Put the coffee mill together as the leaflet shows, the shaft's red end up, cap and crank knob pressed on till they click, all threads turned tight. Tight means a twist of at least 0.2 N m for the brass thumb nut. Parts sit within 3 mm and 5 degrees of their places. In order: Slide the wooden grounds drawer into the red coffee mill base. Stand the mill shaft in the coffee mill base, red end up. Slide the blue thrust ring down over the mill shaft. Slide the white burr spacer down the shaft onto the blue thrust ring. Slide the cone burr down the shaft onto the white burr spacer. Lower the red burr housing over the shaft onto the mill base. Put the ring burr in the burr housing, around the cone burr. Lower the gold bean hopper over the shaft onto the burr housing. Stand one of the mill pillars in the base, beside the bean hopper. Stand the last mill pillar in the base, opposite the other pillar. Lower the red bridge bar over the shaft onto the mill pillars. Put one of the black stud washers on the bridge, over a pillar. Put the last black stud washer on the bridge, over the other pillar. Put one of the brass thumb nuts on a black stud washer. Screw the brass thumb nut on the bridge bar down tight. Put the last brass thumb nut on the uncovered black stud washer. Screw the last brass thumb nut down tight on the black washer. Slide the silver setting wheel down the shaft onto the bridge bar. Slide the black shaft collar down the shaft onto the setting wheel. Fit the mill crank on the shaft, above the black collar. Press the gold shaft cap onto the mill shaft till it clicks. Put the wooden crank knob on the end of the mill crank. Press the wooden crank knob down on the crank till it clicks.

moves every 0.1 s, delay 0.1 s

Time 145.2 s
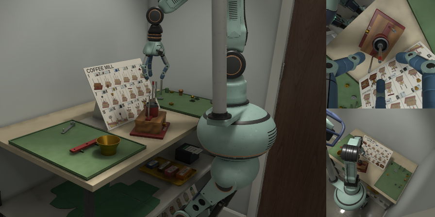C519 R492576590501600499402501519071t500456647i537522647m463522647e563465590

R484508471500498500500
R479514464500497500500
R478518460500497500500
R477520458499497501500m499500500
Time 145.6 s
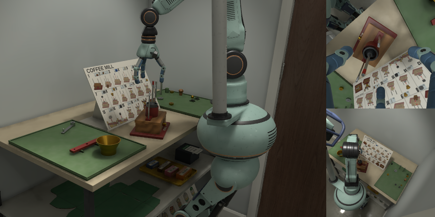C519 R484580577501600500401501516105t500439647i552530647m448531647e550467588

R477521458499497501500
R478522459499497501500
R478523460499496501500
R478524460499496501500
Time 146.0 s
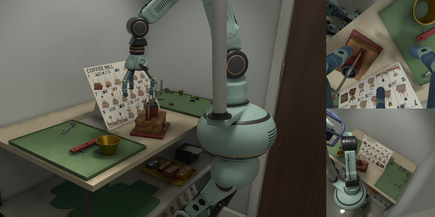C519 R474589558501600500401501511106t500439647i552531647m447530647e534473581

R478525460499497501500
R478525461499497501500
R479525461499496501500
R479527462499497501500
